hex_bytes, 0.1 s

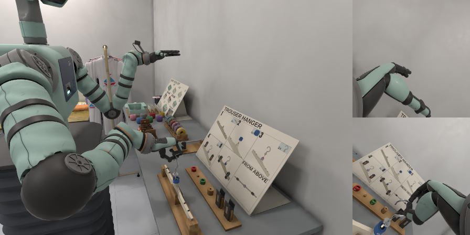R 12 354 566, 48 87 13, 84 -50 23, 0, tips 15 31 90, 16 44 92, 5 38 54. L -19 30 967, 83 -5 -56, -55 10 -83, 81, tips 13 10 103, 18 -89 104, 3 -89 105. Base. Camera 539, 1 34 94, 100 -2 0

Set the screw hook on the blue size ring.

800800800800800800FFF800800800800800800800800800800800800800800800000800800800800800800800800800800800800
